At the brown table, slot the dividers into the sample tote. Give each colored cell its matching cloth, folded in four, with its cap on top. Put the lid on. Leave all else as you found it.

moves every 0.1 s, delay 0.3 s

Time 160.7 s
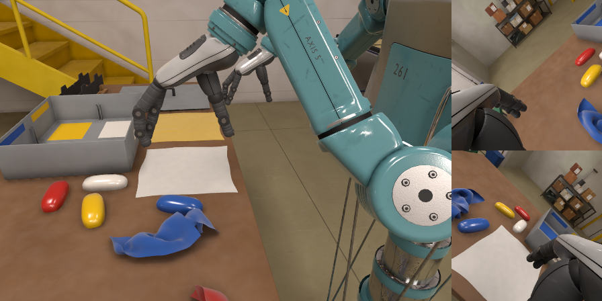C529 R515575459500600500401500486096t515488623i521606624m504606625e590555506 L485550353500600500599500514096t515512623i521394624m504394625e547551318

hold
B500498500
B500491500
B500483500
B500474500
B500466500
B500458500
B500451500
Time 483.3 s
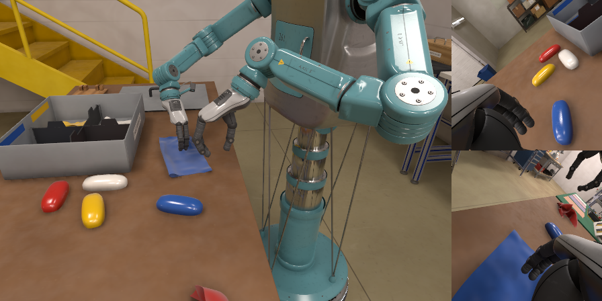C529 R464618477500600500531499405052t515513625i521580625m504580625e483553562 L494586409500600500594500535034t515478624i521429625m504429625e574548372

R500506499
hold
hold
hold
R500501501
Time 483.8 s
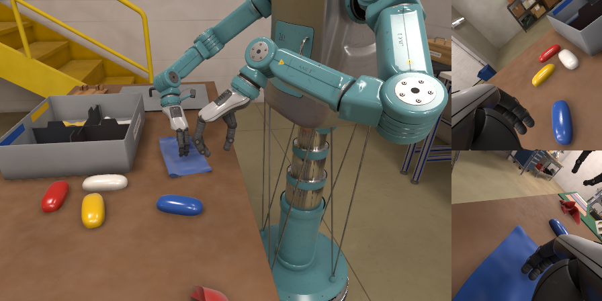C529 R464623477500600500531500405052t515513625i521580625m504580625e484555560 L494586409500600500594500535034t515478624i521429625m504429625e574548372

R500502500
R500503500
R500503500
R500503500
R500503500
R500503500
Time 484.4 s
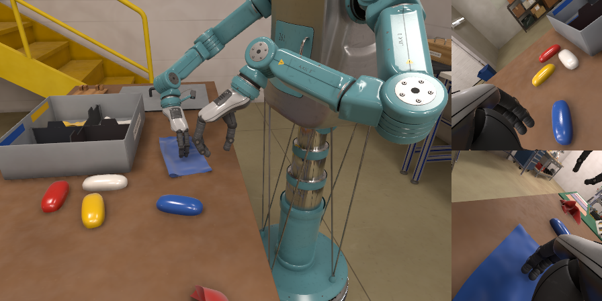C529 R464624477500600500531500405052t515513625i521580625m504580625e484555560 L494586409500600500594500535034t515478624i521429625m504429625e574548372

R500503500
R500504500
R500504500
R500505500t499501500
R500504501
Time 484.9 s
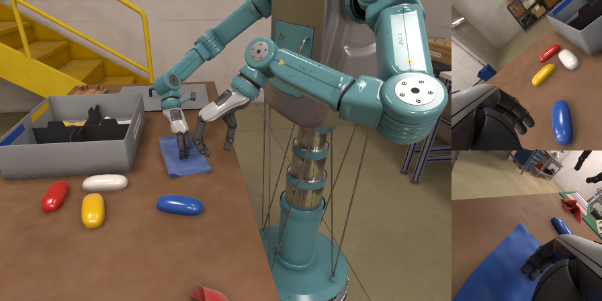C529 R464625477500600500531499405052t516513624i521580625m504580625e485556559 L494586409500600500594500535034t515478624i521429625m504429625e574548372

hold
R500503501m500501500
Ri501501500
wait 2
Rt498502500
R500502500
R500502500501500500500
Ri499500500
Rm500500501
hold
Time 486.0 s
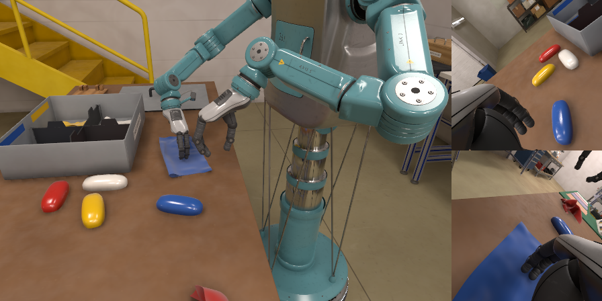C529 R464625477500600500531500405052t515513624i522581625m504580625e484556559 L494586409500600500594500535034t515478624i521429625m504429625e574548372

hold
R500503501t501505500i500495500m500495500
hold
Ri501495500m500495500
Rt501504500i500495500m500495500
Rt501504500i500495500m500495500
Rt501504500i500495500m500495500
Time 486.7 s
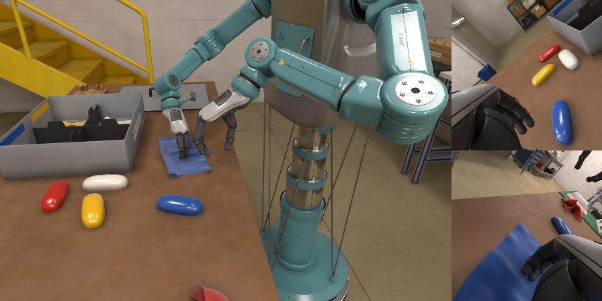C529 R463625477500600500531500405046t514516624i521577625m504577625e484556559 L494586409500600500594500535034t515478624i521429625m504429625e574548372

Rt500505500i500495500m500495500
Rt500505500i500495500m500495500
Rt500505500i500495500m500495500
Rt500506500i500495500m500495500
Rt500506500i500495500m500495500
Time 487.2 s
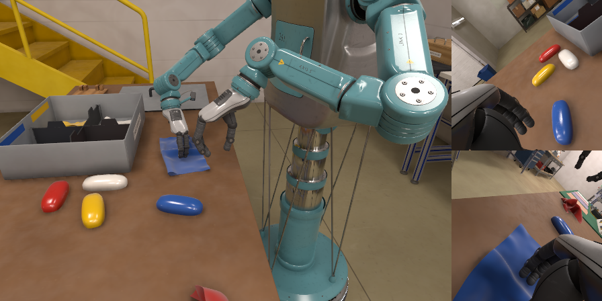C529 R463625477500600500531500405035t515520625i521571625m504570625e484556559 L494586409500600500594500535034t515478624i521429625m504429625e574548372

Rt500506500i500495500m500495500
Rt501507500i500495500m500495500
Rt501507499i500495500m500495500
Rt501507499i500495500m500495500
Rt500507500i500494500m500495500
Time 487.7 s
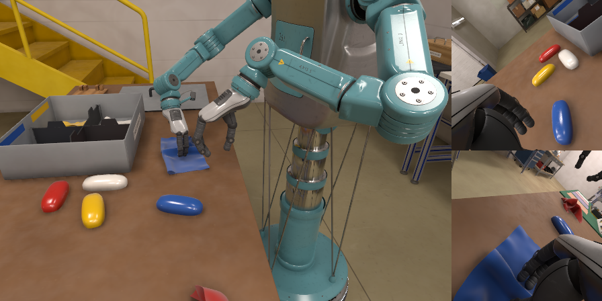C529 R463625477500600501531501405023t515525625i521563625m504562625e484556559 L494586409500600500594500535034t515478624i521429625m504429625e574548372

Rt500505500i500494500m500495500
Rt500505500i500494500m500495500
Rt500507499i500493499m500494499
R501503501t500503499i500497499m500494499
Rm500493499
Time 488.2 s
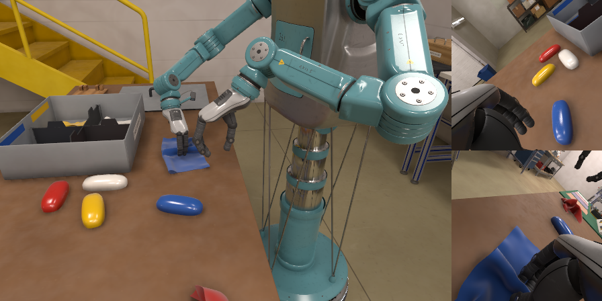C529 R463625477500600500531500405008t515532625i521556626m504555626e484556559 L494586409500600500594500535034t515478624i521429625m504429625e574548372

Rt500509498i500494498m500498499
Rt501516496i499489497m500497498
Rt502520493i499487495m500497497
Rt502520493i498486495m500494497
R500503501
